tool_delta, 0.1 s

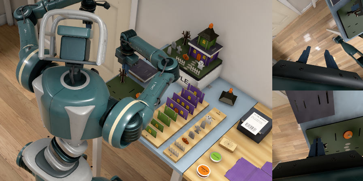R 61 1254 1372, 0 100 0, 72 0 -69, 3. L -128 1122 1506, 0 100 -1, -1 -1 -100, 48. Base. Camera 1320, 6 71 70, 100 -9 0

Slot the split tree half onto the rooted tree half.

R500500502500500500511 L500500500 B500500500
